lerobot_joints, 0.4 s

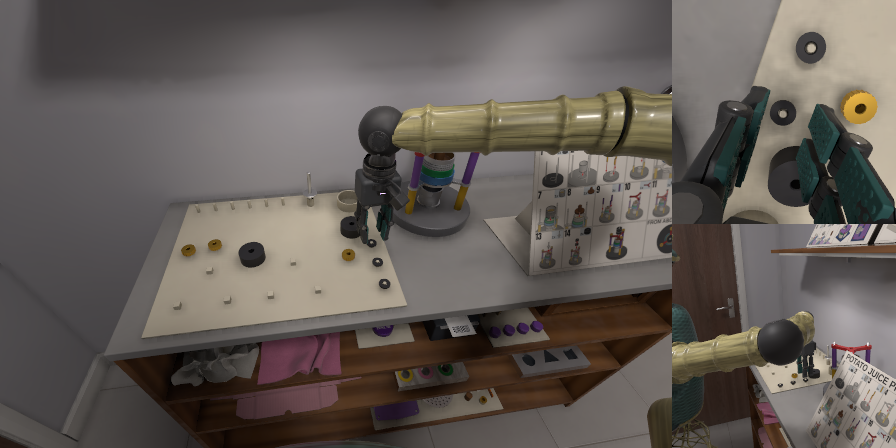R joints 113 42 71 117 -76 -80 60, 643 -112 61, 0 0 -100, -18 98 0, 35. Torso joints 509. Base. Head -3 41. Camera 134 -5 526, 75 -4 -66, -5 -100 0
{"j1.pos": 112.9, "j2.pos": 42.4, "j3.pos": 71.4, "j4.pos": 116.6, "j5.pos": -76.0, "j6.pos": -80.4, "j7.pos": 60.1, "grip.pos": 31, "t1.pos": 509.5, "forward.pos": 0.0, "left.pos": 0.0, "turn_left.pos": 0.0, "pan.pos": -2.8, "tilt.pos": 41.2}

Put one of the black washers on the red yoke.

{"j1.pos": 110.9, "j2.pos": 42.4, "j3.pos": 70.2, "j4.pos": 117.1, "j5.pos": -78.4, "j6.pos": -78.6, "j7.pos": 61.2, "grip.pos": 31, "t1.pos": 509.4, "forward.pos": 0.0, "left.pos": 0.0, "turn_left.pos": 0.0, "pan.pos": -2.8, "tilt.pos": 41.1}
